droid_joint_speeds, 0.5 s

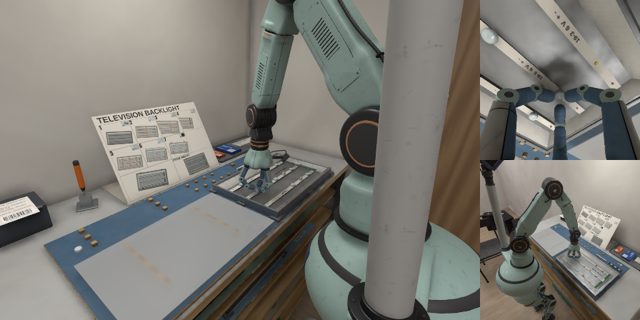R joints 20 28 128 9 17 -133, 337 -132 30, 1 0 -100, -25 97 0, 18, tips 0 -18 132, 15 8 133, -14 8 132. Torso joints 287. Base. Camera -83 498 440, 58 -73 -37, -78 -62 1

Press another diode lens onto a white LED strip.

[-0.43, -0.09, -0.05, -0.20, 0.12, 0.62, 0.85, 0.000, 0.000, 0.000, 0.000, 0.000, 0.000, 0.000, 0.000, 0.000, 0.000, 0.000, 0.000, 0.000]
